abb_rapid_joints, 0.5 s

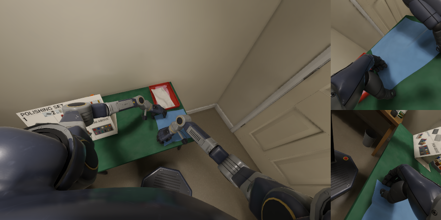R joints 7 27 -61 65 60 -71 -81, 340 69 14, 0 -1 -100, -48 88 -1, 13, tips 15 35 123, 21 62 125, 4 64 125, -12 65 121, -27 66 109. L joints 44 59 -111 59 -66 35 108, 510 154 22, 1 -3 -100, -39 92 -3, 68, tips 15 -5 124, 21 -88 125, 4 -88 125, -13 -89 122, -27 -89 109. Torso joints 689. Base. Head 12 56. Camera 102 16 758, 55 12 -83, 21 -98 0
T_ROB_R: MoveAbsJ [7.3,27.1,-61.0,65.1,60.4,-71.4,-81.4], vmax, fine, tool0;
T_ROB_R: g_MoveTo 13.2;
T_ROB_R: Set_thumb [15.5,34.7,123.2];
T_ROB_R: Set_index [20.9,61.8,124.8];
T_ROB_R: Set_middle [4.1,64.0,124.9];
T_ROB_R: Set_ring [-12.5,65.1,121.4];
T_ROB_R: Set_little [-27.5,66.4,109.1];
T_ROB_L: MoveAbsJ [43.9,58.6,-110.9,59.3,-65.8,35.1,108.1], vmax, fine, tool0;
T_ROB_L: g_MoveTo 68.0;
T_ROB_L: Set_thumb [14.7,-5.2,124.4];
T_ROB_L: Set_index [21.2,-88.1,125.4];
T_ROB_L: Set_middle [3.5,-88.4,125.2];
T_ROB_L: Set_ring [-12.7,-89.0,121.6];
T_ROB_L: Set_little [-27.0,-88.8,109.3];
Set_torso [688.8];
Set_base [0.0,0.0,0.0];
Set_head [12.0,56.0];

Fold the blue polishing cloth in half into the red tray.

T_ROB_R: MoveAbsJ [7.5,27.2,-61.0,64.5,60.3,-71.4,-82.0], vmax, fine, tool0;
T_ROB_R: g_MoveTo 5.7;
T_ROB_R: Set_thumb [15.3,31.2,123.9];
T_ROB_R: Set_index [20.9,62.7,124.8];
T_ROB_R: Set_middle [4.1,62.2,125.2];
T_ROB_R: Set_ring [-12.5,63.0,121.4];
T_ROB_R: Set_little [-27.5,64.9,109.1];
T_ROB_L: MoveAbsJ [43.8,58.6,-110.9,59.2,-65.7,35.1,108.1], vmax, fine, tool0;
T_ROB_L: g_MoveTo 68.4;
T_ROB_L: Set_thumb [14.8,-5.0,124.4];
T_ROB_L: Set_index [21.2,-88.3,125.4];
T_ROB_L: Set_middle [3.6,-88.6,125.2];
T_ROB_L: Set_ring [-12.7,-89.2,121.6];
T_ROB_L: Set_little [-27.7,-90.0,109.2];
